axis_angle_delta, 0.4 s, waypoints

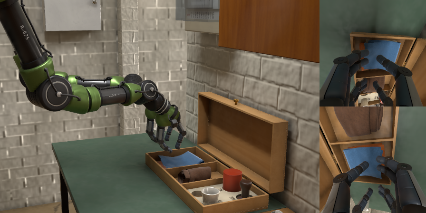R 640 -45 108, 18 4 -98, -98 -1 -19, 17, tips 0 -18 145, 12 16 147, -12 16 146. L 639 54 109, 19 -4 -98, 98 1 19, 17, tips 0 17 145, 12 -16 147, -12 -16 147. Base. Camera 91 -1365 586, 35 91 -23, 94 -35 0

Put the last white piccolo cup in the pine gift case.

right position: -0.2 -0.2 2.4; rotation: 0.10 -0.99 0.00 1.1; gripper: 1.7; thumb: 0.0 0.0 0.0; index: 0.0 0.0 0.0; middle: 0.0 0.1 0.1
left position: -0.2 0.2 2.3; rotation: 0.10 -0.99 0.00 1.1; gripper: 1.6; thumb: 0.0 0.0 0.0; index: 0.0 0.0 0.0; middle: 0.0 0.0 0.0
base: 0.0 0.0 0.0
